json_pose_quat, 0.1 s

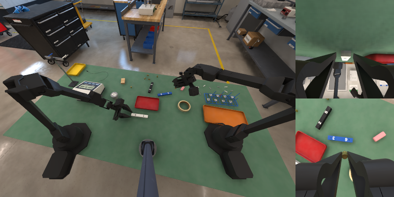R 368 -201 996, 26 23 -94, 37 -92 -12, 11. L 224 123 869, -12 -81 -58, 99 -15 1, 35. Head 0 55. Camera -88 0 1508, 57 0 -82, 0 -100 0
{"right": {"position": [0.368, -0.201, 0.996], "rotation": [0.089, -0.968, -0.179, -0.148], "gripper": 0.011}, "left": {"position": [0.224, 0.123, 0.869], "rotation": [0.304, 0.677, 0.576, -0.344], "gripper": 0.035}, "head": [0.000, 0.960]}

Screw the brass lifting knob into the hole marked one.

{"right": {"gripper": 0.006}, "left": {"position": [0.224, 0.121, 0.865], "rotation": [0.304, 0.675, 0.577, -0.344]}}
